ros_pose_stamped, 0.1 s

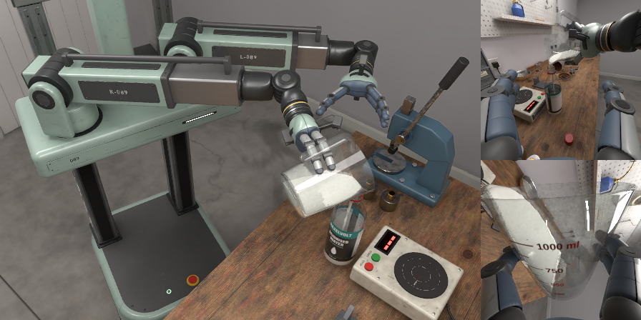R 639 197 306, 94 -25 -21, 15 -25 96, 107, tips 0 -66 146, 12 59 147, -12 58 147. L 489 395 284, 70 -71 -7, -72 -69 -7, 126, tips 0 75 145, 12 -74 147, -12 -74 147. Camera 1085 -237 954, -62 35 -70, 48 88 0
right_pose: {position: {x: 0.6394, y: 0.1972, z: 0.3057}, orientation: {x: 0.662, y: 0.410, z: 0.431, w: 0.456}}
right_gripper: {position: 0.1070}
right_thumb: {thumb_x: 0.0000, thumb_y: -0.0658, thumb_z: 0.1456}
right_index: {index_x: 0.0115, index_y: 0.0590, index_z: 0.1472}
right_middle: {middle_x: -0.0115, middle_y: 0.0576, middle_z: 0.1471}
left_pose: {position: {x: 0.4892, y: 0.3954, z: 0.2843}, orientation: {x: 0.663, y: -0.308, z: 0.638, w: 0.241}}
left_gripper: {position: 0.1261}
left_thumb: {thumb_x: 0.0000, thumb_y: 0.0751, thumb_z: 0.1454}
left_index: {index_x: 0.0115, index_y: -0.0741, index_z: 0.1465}
left_middle: {middle_x: -0.0115, middle_y: -0.0741, middle_z: 0.1465}

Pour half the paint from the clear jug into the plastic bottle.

right_pose: {position: {x: 0.6393, y: 0.1978, z: 0.3067}, orientation: {x: 0.660, y: 0.413, z: 0.428, w: 0.458}}
right_gripper: {position: 0.0924}
right_thumb: {thumb_x: 0.0000, thumb_y: -0.0261, thumb_z: 0.1461}
right_index: {index_x: 0.0115, index_y: 0.0297, index_z: 0.1473}
right_middle: {middle_x: -0.0115, middle_y: 0.0286, middle_z: 0.1462}
left_pose: {position: {x: 0.4890, y: 0.3952, z: 0.2845}, orientation: {x: 0.663, y: -0.309, z: 0.638, w: 0.241}}
